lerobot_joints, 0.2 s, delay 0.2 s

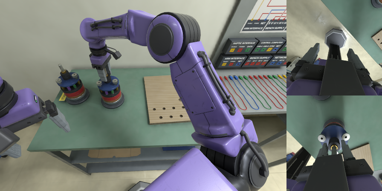R joints 133 2 18 62 10 -87 -2, 620 -166 192, 0 1 -100, 68 -73 0, 45. L joints 147 36 71 114 103 108 -145, 349 85 306, 0 0 -100, 0 -100 0, 94. Torso joints 678. Base. Head -34 49. Camera 115 -44 591, 55 -37 -75, -57 -83 0
{"right_j1.pos": 133.1, "right_j2.pos": 2.3, "right_j3.pos": 18.3, "right_j4.pos": 62.4, "right_j5.pos": 10.0, "right_j6.pos": -86.5, "right_j7.pos": -2.2, "right_grip.pos": 48, "left_j1.pos": 147.4, "left_j2.pos": 35.6, "left_j3.pos": 70.6, "left_j4.pos": 114.1, "left_j5.pos": 103.4, "left_j6.pos": 107.7, "left_j7.pos": -144.7, "left_grip.pos": 100, "t1.pos": 677.9, "forward.pos": 0.0, "left.pos": 0.0, "turn_left.pos": 0.0, "pan.pos": -34.4, "tilt.pos": 48.6}

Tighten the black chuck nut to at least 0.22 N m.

{"right_j1.pos": 129.3, "right_j2.pos": 10.0, "right_j3.pos": 31.8, "right_j4.pos": 62.2, "right_j5.pos": -3.9, "right_j6.pos": -90.6, "right_j7.pos": -51.1, "right_grip.pos": 48, "left_j1.pos": 147.4, "left_j2.pos": 35.5, "left_j3.pos": 70.6, "left_j4.pos": 114.0, "left_j5.pos": 103.4, "left_j6.pos": 107.8, "left_j7.pos": -144.7, "left_grip.pos": 100, "t1.pos": 677.6, "forward.pos": 0.0, "left.pos": 0.0, "turn_left.pos": 0.0, "pan.pos": -34.4, "tilt.pos": 48.6}
